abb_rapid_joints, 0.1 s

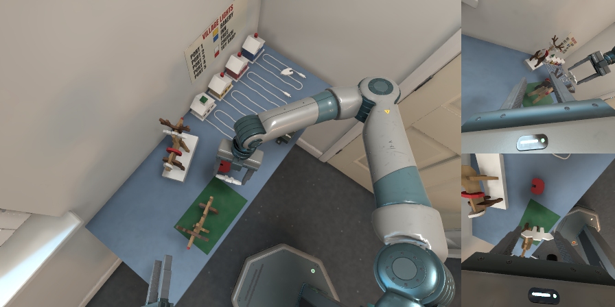R joints 44 72 -54 119 84 -74 -55, 488 -355 211, 9 29 -95, -99 -11 -12, 88. L joints 11 12 -18 110 -116 63 9, 572 -24 199, 37 -87 -33, -44 -47 76, 62. Torso joints 856. Base. Camera 408 -164 1119, 11 -28 -95, -92 -40 1
T_ROB_R: MoveAbsJ [44.3,71.6,-53.6,119.4,83.8,-74.4,-55.1], vmax, fine, tool0;
T_ROB_R: g_MoveTo 88.4;
T_ROB_L: MoveAbsJ [11.0,11.8,-17.8,110.5,-116.0,62.5,9.3], vmax, fine, tool0;
T_ROB_L: g_MoveTo 61.9;
Set_torso [855.5];
Set_base [0.0,0.0,0.0];

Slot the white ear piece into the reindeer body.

T_ROB_R: MoveAbsJ [44.7,65.6,-52.1,116.6,91.3,-72.1,-53.1], vmax, fine, tool0;
T_ROB_R: g_MoveTo 78.5;
T_ROB_L: MoveAbsJ [11.0,11.8,-17.8,110.4,-116.0,62.5,9.3], vmax, fine, tool0;
Set_base [0.0,-0.1,0.0];
